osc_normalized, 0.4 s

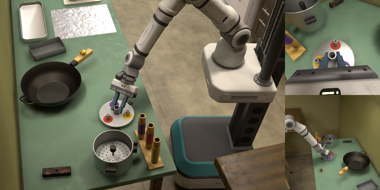R 607 311 40, 34 58 -74, 86 -50 0, 25. Camera 600 1373 1250, -6 -69 -72, -100 4 5

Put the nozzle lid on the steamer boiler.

[0.003, -0.004, 0.055, 0.000, 0.000, 0.000, 1.00]
